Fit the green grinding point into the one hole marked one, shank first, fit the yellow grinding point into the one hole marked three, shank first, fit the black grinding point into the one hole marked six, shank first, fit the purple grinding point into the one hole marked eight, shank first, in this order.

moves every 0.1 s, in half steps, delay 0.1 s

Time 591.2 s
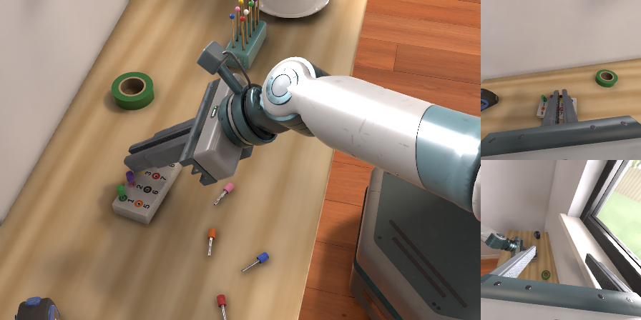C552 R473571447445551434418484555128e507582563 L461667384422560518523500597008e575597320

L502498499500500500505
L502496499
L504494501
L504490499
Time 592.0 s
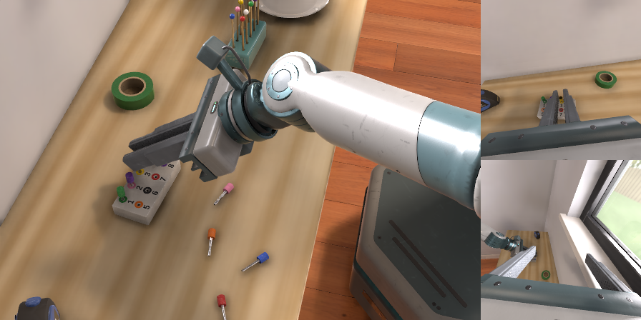C552 R473571447445551434418484555128e507583563 L461664384422560518523500597013e575596319

L519472506499490492504e486468503
L529478511498484488500e482472509
L537492514497480486500e480484516
L534500513497480486500
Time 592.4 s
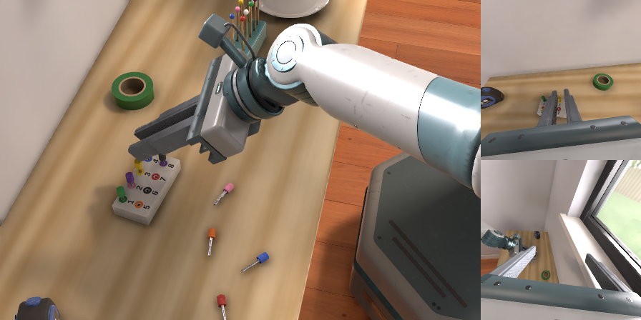C552 R473571447445551434418484555128e507582563 L464660385424564513517500599017e573591319

L529508511498484488500
L519510506499490492500
L511510502
L504506501
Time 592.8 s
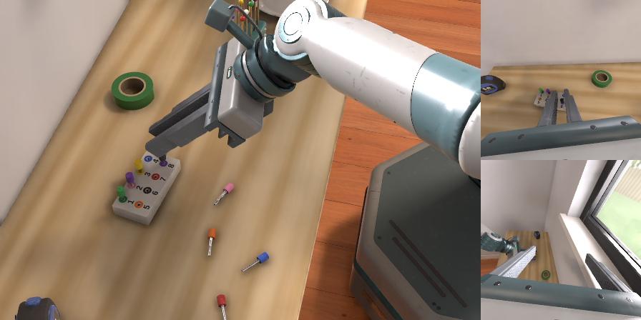C552 R472571447445551434418484555128e507582563 L469662387428569506508500600017e571591321

L502504499
hold
hold
hold
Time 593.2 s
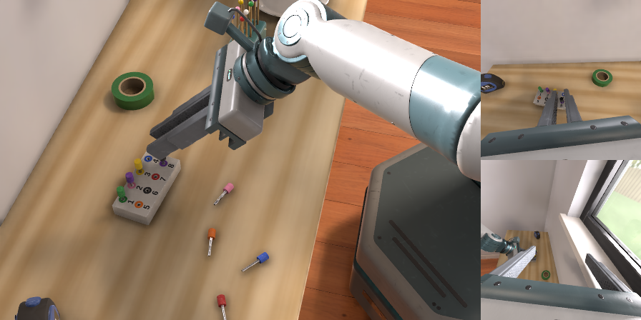C552 R473571447445551434418484555128e507582563 L469663387428569506508500600017e571591322

L502500499
L501504497
L501508497
L501514497
L502516499
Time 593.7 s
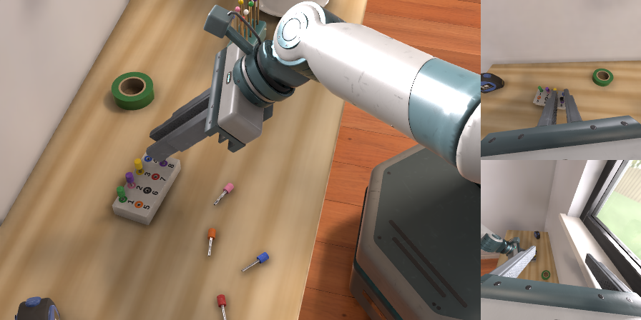C552 R473571447445551434418484555128e507582563 L468664387428569506508500600017e571592322

L504516499
L504510501
hold
hold
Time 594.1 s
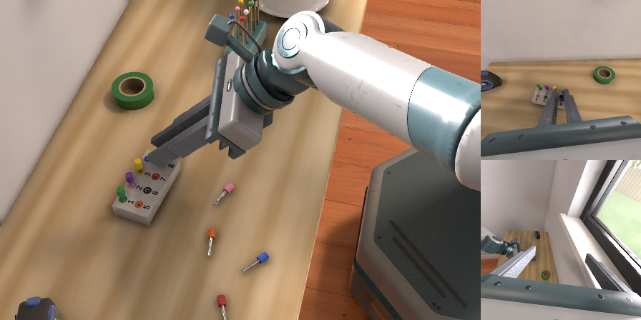C552 R473571447445551434418484555128e507582563 L469667387428569506508500600017e571594322

L502498499500500500483
hold
hold
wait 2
L502494499
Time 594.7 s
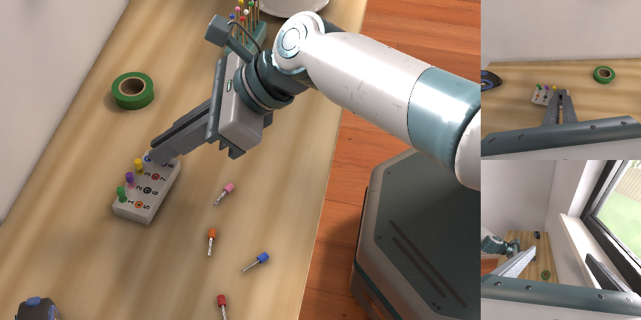C552 R473571447445551434418484555128e507582563 L469667387428569506508500600008e571595322

L502488499
L502478499
L502472499
L504468499e495478498
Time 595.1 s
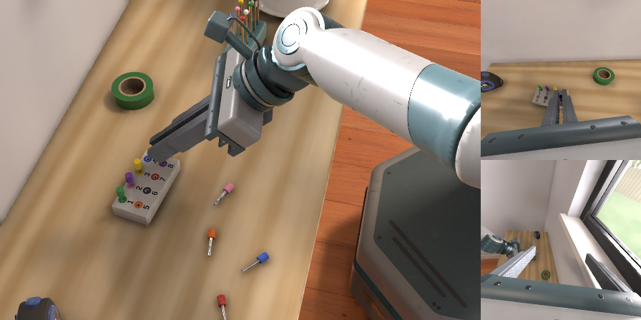C552 R472571447445551434418484555128e507582563 L468665387428569506508500600008e571594322

L504466499e493474498
L499468492e496474495
L496474484e498476494
L492482473
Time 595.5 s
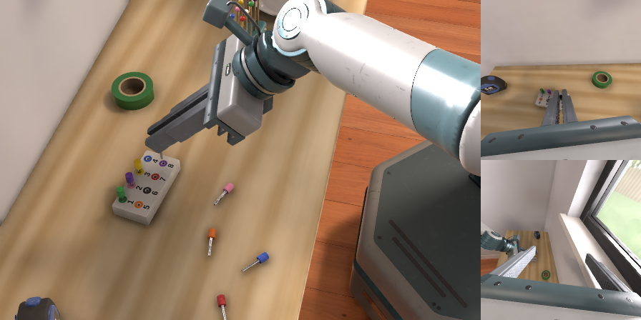C552 R473571447445551434418484555128e507582563 L468660386428569505508500600008e571590321

L489488464
L487494458
L487498458
L487502464
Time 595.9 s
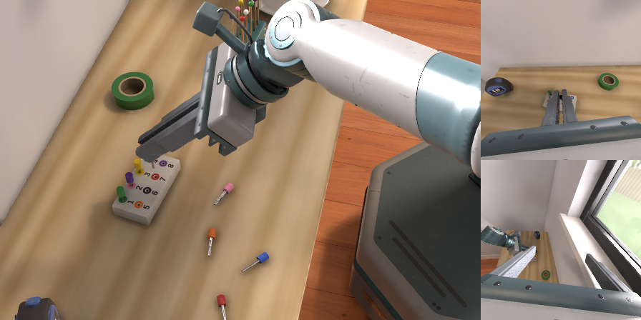C552 R473571447445551434418484555128e507582563 L466658380428569506508500600008e572587319

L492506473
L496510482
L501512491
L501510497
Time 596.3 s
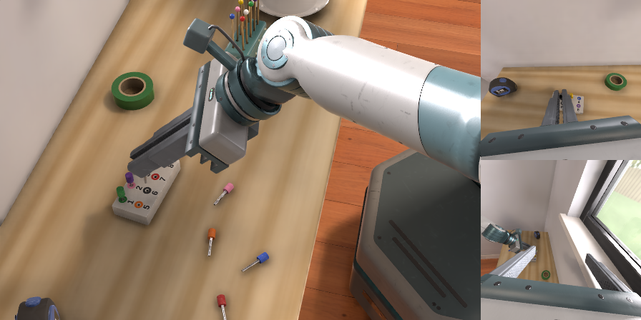C552 R473571447445551434418484555128e507582563 L464659376428569506508500600008e573587318

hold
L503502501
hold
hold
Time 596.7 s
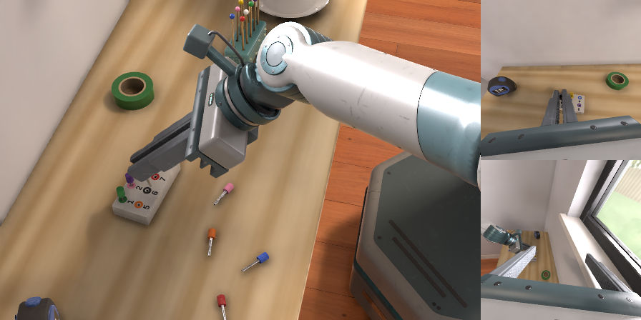C552 R473571447445551434418484555128e507582563 L464661376428569506508500600008e573588318

hold
L502496499501500502500
L504498499502500510500
L504498499502500516500e519538493
L504500499502500523500
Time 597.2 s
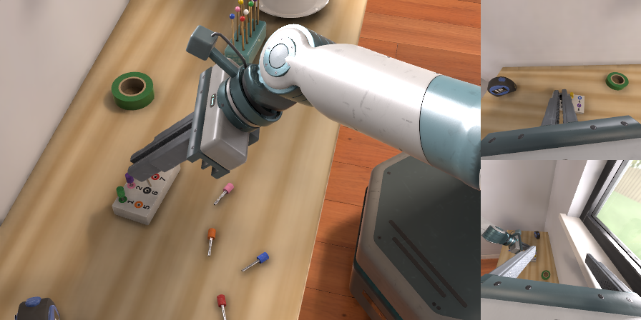C552 R472571447445551434418484555128e507582563 L464661376426567506508500600008e574589317

L503498503503500525500
L501498515502502523500e547612506
L501496508502500518500e566658523
L504502494500498513500e569660532
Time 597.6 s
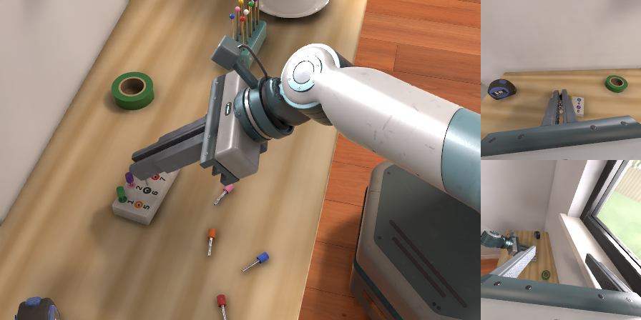C552 R473571447445551434418484555128e507582563 L464661377419557507509500600008e580600316

L505506483e553614530
L503508486e532570524
L502510495e519548523
L502510499e515544524
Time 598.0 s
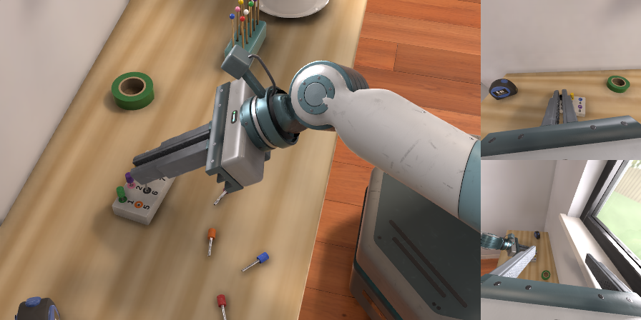C552 R473571447445551434418484555128e507582563 L464662375416554506508500600008e589621320

L503510501e515546529
L503512501e516550532
L502512499e517554536
L502512499e519554540
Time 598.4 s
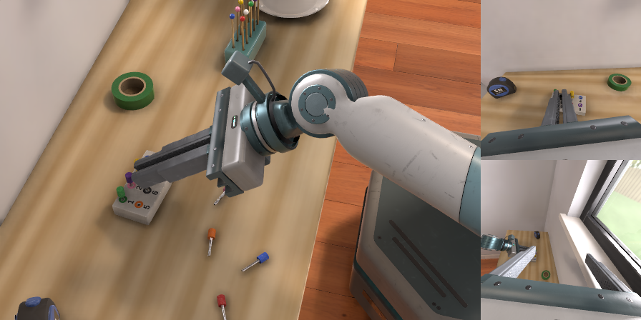C552 R473571447445551434418484555128e507582563 L464664376416554506508500600008e592629325

L504512499e519554542
L504510499e515542537
Le507526525
hold
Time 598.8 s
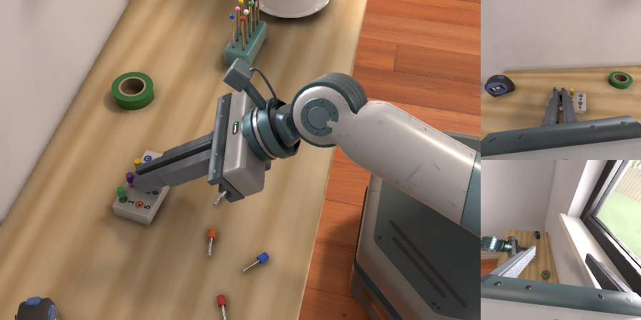C552 R473571447445551434418484555128e507582563 L464666376416554506508500600008e596638331

hold
hold
L502500499500500500510
L502498499500500500509
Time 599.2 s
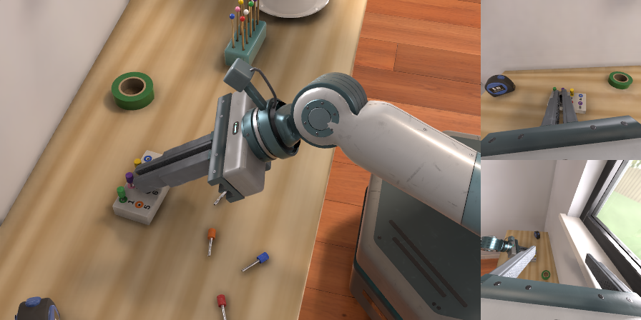C552 R473571447445551434418484555128e507582563 L464666376416554506508500600009e596640332

hold
L502492499
L503488501
L502484499
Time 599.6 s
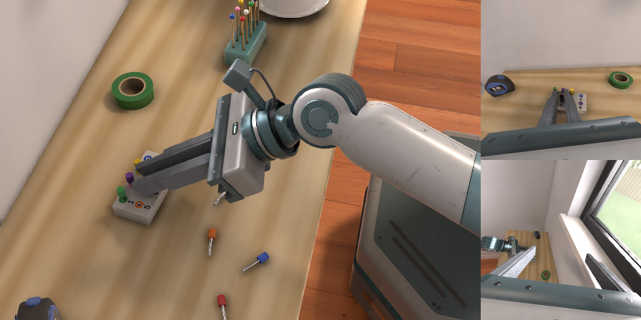C552 R472571447445551434418484555128e507582563 L464666375416554506508500600017e596640332

L502478499
L501472502e486482490
L499470509501494497500e462438465
L498474505502486493500e435386443
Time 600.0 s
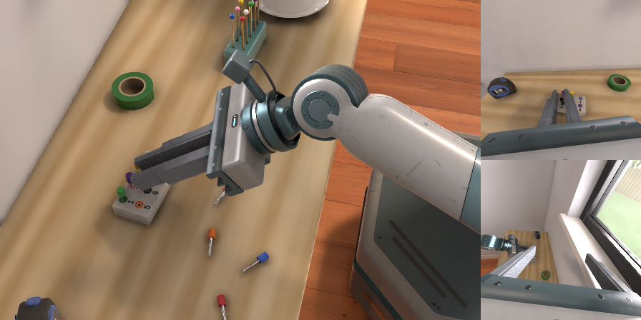C552 R473571447445551434418484555128e507582563 L464663376416554506507500600017e595638332

L495482498500476489500e411348443
L491490493502470487500e413376476
L489494493501466485500e423426517
L487496500503464484500
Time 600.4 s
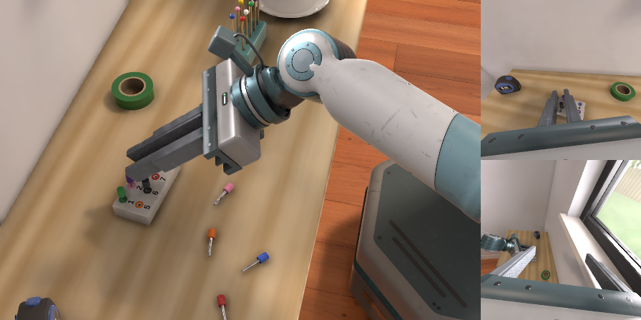C552 R472571447445551434418484555128e507582563 L462660376419558495493499600017e583618324

L486496503503462484500
L489500504503462484500
L491504503502466487500e448490561
L494508502502472489500e456484550
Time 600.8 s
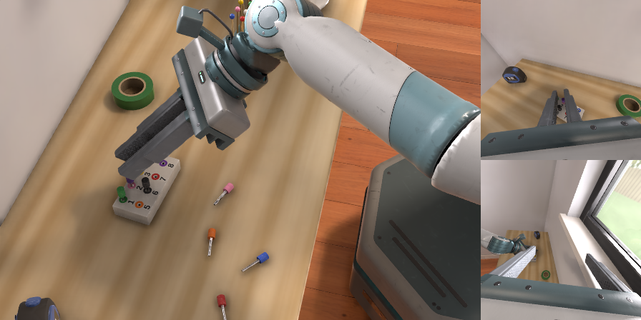C552 R473571447445551434418484555128e507582563 L460660376428566479471499596017e573615332

L498508501502482493500e468482531
L502508499e479482514
Le486482503
L501502497
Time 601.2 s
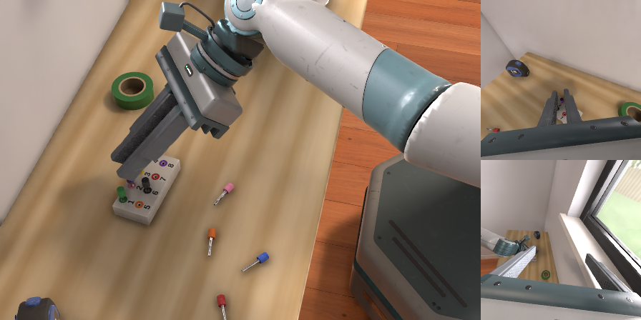C552 R472571447445551434418484555128e507582563 L459662377433569472461500592017e567612338

Le492486501
hold
hold
L504498501500500500500
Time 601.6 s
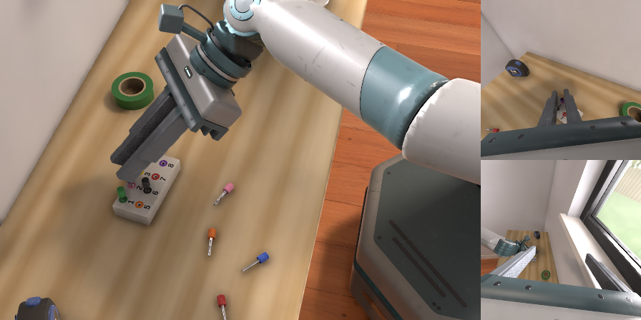C552 R473571447445551434418484555128e507583563 L459663377433569472461500592017e566609338

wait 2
L502504499
L502512499
L502516499
L504516501
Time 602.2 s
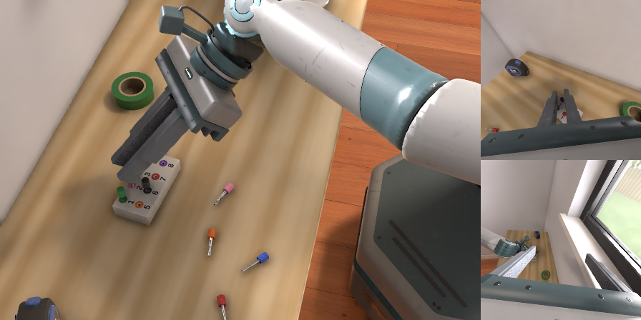C552 R473571447445551434418484555128e507583563 L459664377433569472461500592017e566610338

L504512501
hold
hold
L502498499500500500483
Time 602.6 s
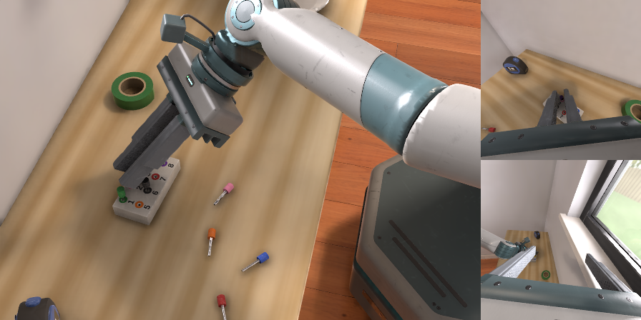C552 R473571447445551434418484555128e507583563 L459666377433569472461500592017e567611338

hold
hold
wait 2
L502494499
L502488499
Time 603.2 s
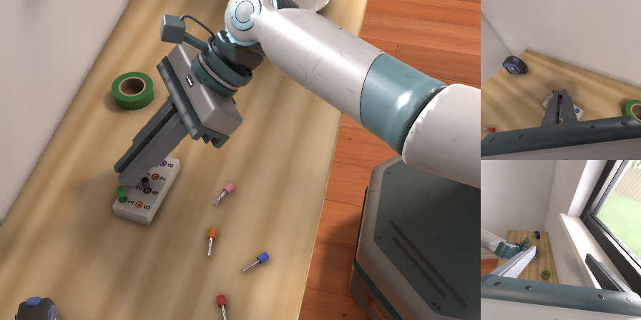C552 R473571447445551434418484555128e507583563 L459666377433569472461500592008e567611338

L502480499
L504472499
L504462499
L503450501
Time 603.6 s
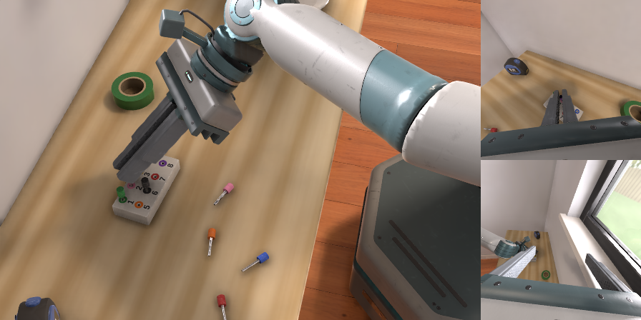C552 R473571447445551434418484555128e507583563 L459664377433569472461500592008e566610338

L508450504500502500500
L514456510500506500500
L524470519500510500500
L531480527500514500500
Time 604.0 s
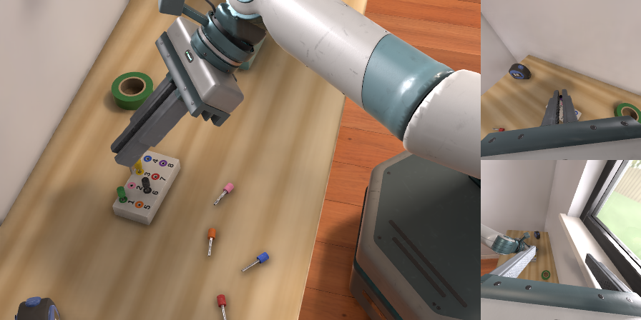C552 R472571447445551434418484555128e507583563 L460656378433569473462500593008e566607336

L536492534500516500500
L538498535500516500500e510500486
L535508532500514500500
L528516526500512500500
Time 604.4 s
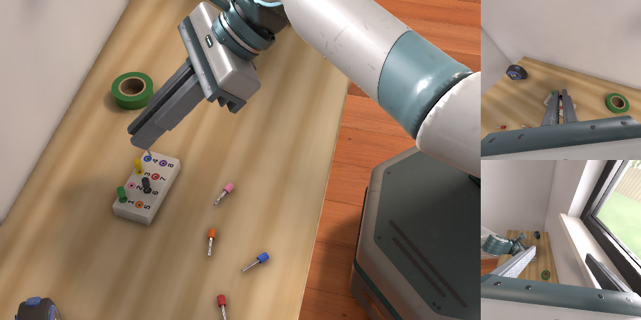C552 R473571447445551434418484555128e507583563 L465654383431569479471500596008e568606333

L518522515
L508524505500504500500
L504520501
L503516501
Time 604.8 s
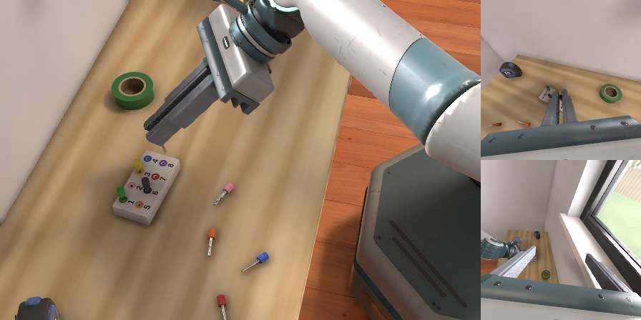C552 R473571447445551434418484555128e507583563 L468658386430569482476500597008e569608332

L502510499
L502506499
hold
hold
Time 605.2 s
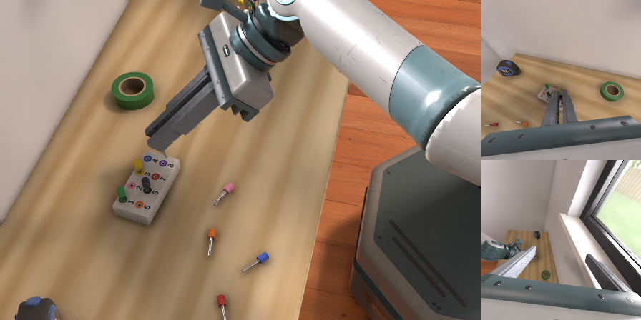C552 R473571447445551434418484555128e507583563 L468660386430569483476500597008e570610332

hold
L504498499499500503500
L504498501497500510500
L503498503495500517500e500490494
L504498505497500520500e475434490
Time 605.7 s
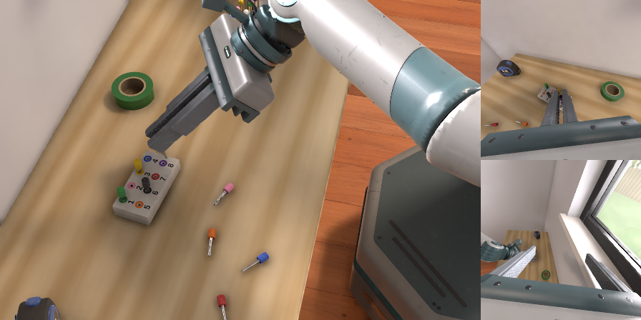C552 R473571447445551434418484555128e507583563 L468661386429568482476500597008e570610332

L503498503497500520500e447372496
L503500503497500516500e433342514
L503502497498500511500e433346533
L504502492498500505500e451388535
